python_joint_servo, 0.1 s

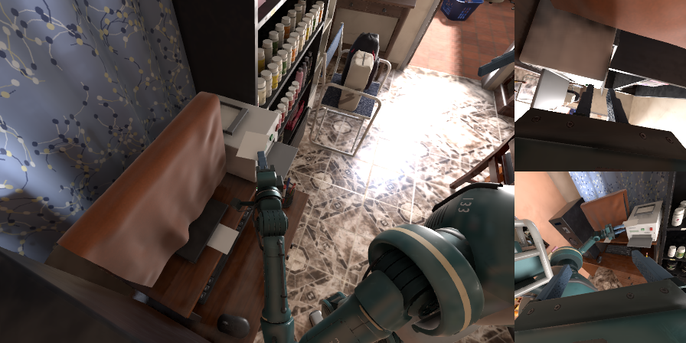R joints 85 43 -16 120 -57 82 23, 278 -100 428, 8 92 -37, 96 -17 -22, 110. L joints -21 49 29 132 54 -30 97, 464 352 158, 97 -24 -8, 8 -3 100, 24. Torso joints 500. Camera 52 517 719, 55 -20 -81, -35 -94 0
right.servo_j([1.478, 0.748, -0.282, 2.086, -0.990, 1.423, 0.402])
right.gripper.move(0.110)
left.servo_j([-0.375, 0.860, 0.504, 2.311, 0.934, -0.527, 1.690])
left.gripper.move(0.024)
torso.move(0.500)

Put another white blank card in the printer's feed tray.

right.servo_j([1.475, 0.749, -0.280, 2.088, -0.990, 1.423, 0.401])
left.servo_j([-0.213, 0.673, 0.383, 2.389, 0.558, -0.725, 1.851])
